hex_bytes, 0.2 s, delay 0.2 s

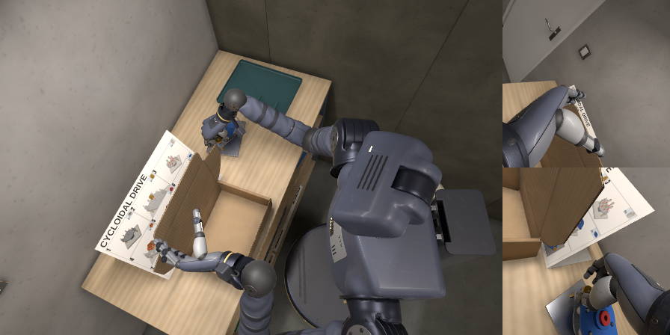R -245 1091 579, 0 100 0, -95 0 -32, 15, tips 17 26 124, 15 70 125, 6 43 75, -10 40 66, -21 39 59. L -254 750 179, -51 5 86, 82 -27 51, 96, tips 15 12 123, 21 -106 124, 4 -106 125, -13 -107 122, -28 -104 102. Base. Camera 1198, -10 91 40, 99 11 0

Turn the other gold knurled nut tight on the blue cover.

7FB7FA80678E73E6EDCCE800800800800800800800800800800800800800800800800800800800800800000800800800800800800800800800800800800800800800800800800
